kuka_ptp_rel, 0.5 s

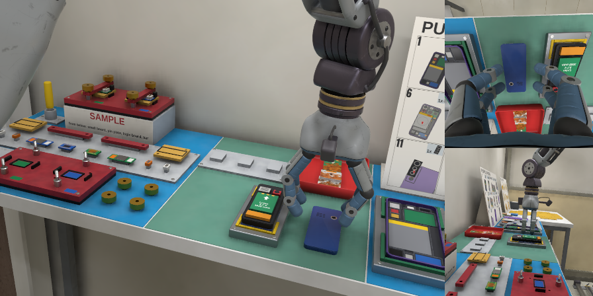R joints 31 31 110 0 39 -121, 751 -266 42, 0 0 -100, 0 100 0, 51, tips 18 -34 146, 18 34 147, -18 34 146, -18 -34 146. Torso joints 336. Camera 141 -288 391, 87 26 -41, 31 -95 6

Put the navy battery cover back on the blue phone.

PTP_REL {A1 0.49, A2 1.57, A3 -0.35, A4 0.10, A5 -1.18, A6 -0.76}
GRIP(51.4)
